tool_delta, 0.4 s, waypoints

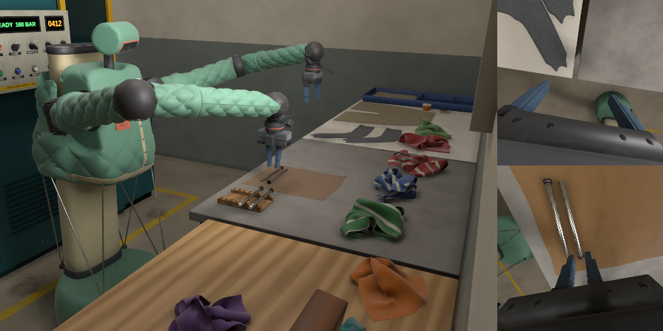R 96 524 1570, 1 100 0, 88 0 -47, 19. L 293 397 2136, 0 100 0, -51 0 -86, 110. Base. Camera 1393, 1 32 95, 100 -2 0

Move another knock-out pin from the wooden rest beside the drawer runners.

R362515497501499498503 L500500500 B500500500
